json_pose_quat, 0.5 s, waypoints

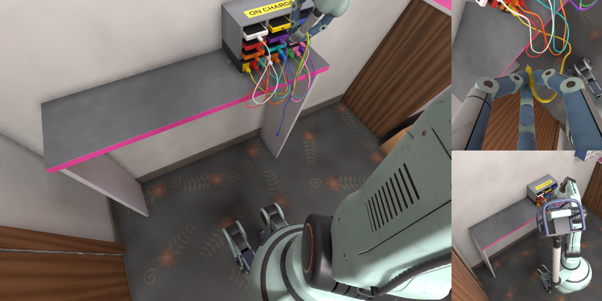R 398 -167 1093, 35 17 -92, -91 -16 -38, 3, tips 0 -5 146, 8 11 147, -9 6 148. Base. Head -25 62. Camera 40 183 1389, 43 -20 -88, -42 -91 0
{"arm": {"position": [0.398, -0.167, 1.093], "rotation": [0.181, -0.758, 0.621, -0.081], "gripper": 0.003, "thumb": [0.000, -0.005, 0.146], "index": [0.008, 0.011, 0.147], "middle": [-0.009, 0.006, 0.148]}, "base": [0.000, 0.000, 0.000], "head": [-0.436, 1.081]}

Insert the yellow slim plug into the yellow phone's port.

{"arm": {"position": [0.426, -0.191, 1.091], "rotation": [0.264, -0.540, 0.798, -0.039], "gripper": 0.000, "thumb": [0.000, 0.010, 0.136], "index": [-0.004, -0.005, 0.138], "middle": [-0.004, 0.001, 0.145]}, "head": [-0.434, 1.079]}
